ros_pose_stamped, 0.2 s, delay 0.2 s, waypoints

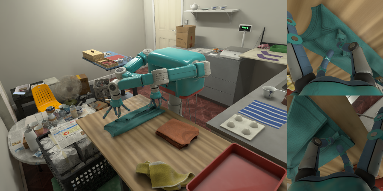R 248 46 39, 0 10 -100, 0 100 10, 14, tips 0 -14 123, 96 0 108, 0 14 123, -91 0 113. L 556 -7 82, 7 1 -100, -9 -100 -1, 15, tips 0 14 123, 96 0 109, 0 -14 123, -91 0 113. Base. Camera 1027 943 760, -53 -71 -46, -78 62 -7
right_pose: {position: {x: 0.2476, y: 0.0462, z: 0.0386}, orientation: {x: 0.001, y: 0.999, z: 0.048, w: 0.001}}
right_gripper: {position: 0.0139}
right_thumb: {thumb_x: 0.0000, thumb_y: -0.0137, thumb_z: 0.1230}
right_index: {index_x: 0.0964, index_y: 0.0000, index_z: 0.1084}
right_middle: {middle_x: 0.0000, middle_y: 0.0136, middle_z: 0.1234}
right_ring: {ring_x: -0.0910, ring_y: 0.0000, ring_z: 0.1130}
left_pose: {position: {x: 0.5560, y: -0.0074, z: 0.0815}, orientation: {x: -0.998, y: 0.048, z: -0.037, w: 0.005}}
left_gripper: {position: 0.0147}
left_thumb: {thumb_x: 0.0000, thumb_y: 0.0140, thumb_z: 0.1232}
left_index: {index_x: 0.0960, index_y: 0.0000, index_z: 0.1086}
left_middle: {middle_x: 0.0000, middle_y: -0.0141, middle_z: 0.1231}
left_ring: {ring_x: -0.0914, ring_y: 0.0000, ring_z: 0.1127}
base: {forward: 0.0000, left: 0.0000, turn_left: 0.000}

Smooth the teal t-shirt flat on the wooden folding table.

right_pose: {position: {x: 0.2485, y: 0.0505, z: 0.0366}, orientation: {x: 0.001, y: 1.000, z: -0.001, w: 0.002}}
right_gripper: {position: 0.0135}
right_thumb: {thumb_x: 0.0000, thumb_y: -0.0142, thumb_z: 0.1233}
right_index: {index_x: 0.0959, index_y: 0.0000, index_z: 0.1081}
right_middle: {middle_x: 0.0000, middle_y: 0.0136, middle_z: 0.1236}
right_ring: {ring_x: -0.0956, ring_y: 0.0000, ring_z: 0.1088}
left_pose: {position: {x: 0.5567, y: -0.0131, z: 0.0735}, orientation: {x: -0.997, y: 0.067, z: -0.030, w: -0.001}}
left_gripper: {position: 0.0406}
left_thumb: {thumb_x: 0.0000, thumb_y: 0.0270, thumb_z: 0.1231}
left_index: {index_x: 0.0963, index_y: 0.0000, index_z: 0.1083}
left_middle: {middle_x: 0.0000, middle_y: -0.0271, middle_z: 0.1231}
left_ring: {ring_x: -0.0950, ring_y: 0.0000, ring_z: 0.1093}
